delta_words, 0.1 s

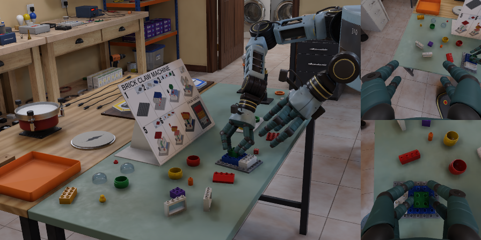R 153 614 1372, -35 81 -47, -80 -1 60, 24, tips 19 -21 131, 19 20 131, -19 21 131, -19 -20 131. L 205 411 1026, -67 72 19, 27 0 96, 85, tips 19 50 131, 19 -51 131, -19 -50 131, -19 50 131. Base. Camera 669, -1 35 94, 100 4 0

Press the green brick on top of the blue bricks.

R left 2 down 2 tipaway 0 open 29t500486500i500515500m500480489r500518490 L left 3 down 1 tipaway 0 open 1t500500500i500500500m500500500r500500500 B500500500
